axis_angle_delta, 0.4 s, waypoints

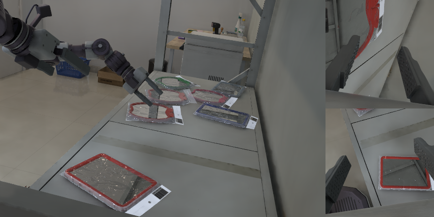R 399 82 295, 31 75 -58, 95 -22 23, 104. L 527 585 75, 84 -8 -54, 53 -5 84, 60. Camera 766 -591 517, -16 91 -37, 97 22 12

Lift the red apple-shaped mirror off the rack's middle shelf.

right position: 0.0 0.0 0.0
left position: 0.4 1.5 -1.0; rotation: 0.32 -0.29 0.90 0.5
